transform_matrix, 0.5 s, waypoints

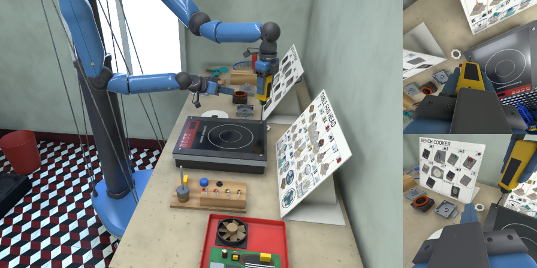R 522 112 190, 70 62 -35, 70 -68 20, 0. L 673 87 236, 0 1 -100, -34 -94 -1, 46. Base. Camera 929 -1043 742, -37 76 -53, 91 42 -3
right matrix: 0.116 0.702 0.703 0.522 0.390 -0.683 0.618 0.112 0.913 0.202 -0.354 0.190; gripper: 0.000
left matrix: 0.941 -0.337 -0.004 0.673 -0.337 -0.941 0.007 0.087 -0.006 -0.005 -1.000 0.236; gripper: 0.046
base: 0.000 0.000 0.000

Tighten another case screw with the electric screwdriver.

right matrix: 0.118 0.703 0.702 0.523 0.391 -0.683 0.617 0.112 0.913 0.201 -0.355 0.189
left matrix: 0.941 -0.339 -0.002 0.674 -0.339 -0.941 0.001 0.087 -0.002 -0.001 -1.000 0.226; gripper: 0.034
